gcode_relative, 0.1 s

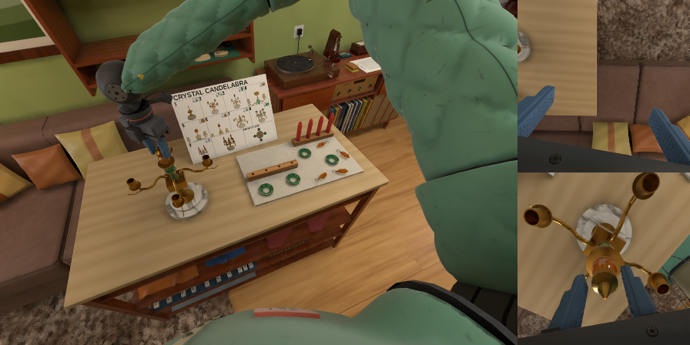R 613 167 280, 0 0 -100, -54 -84 0, 40. L 538 598 556, 0 0 -100, 0 100 0, 110. Base. Head -9 50. Camera 137 -62 707, 63 -8 -78, -16 -99 -3

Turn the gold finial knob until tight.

T1 G91 G1 X0.4 Y0.1 Z-0.4 A0.1 B0.0 C9.5 S39.8
T2 G91 G1 X0.0 Y-0.4 Z0.2
